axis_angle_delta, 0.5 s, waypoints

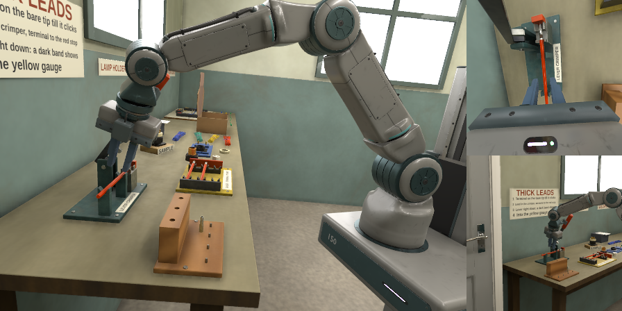R 692 -154 114, 22 -29 -93, -91 29 -30, 22. Base. Camera 668 482 312, -33 -91 -26, -94 32 10

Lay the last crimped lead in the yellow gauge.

position: 1.1 -1.4 -4.5; rotation: 0.77 -0.56 -0.32 0.5
base: 0.0 0.0 0.0
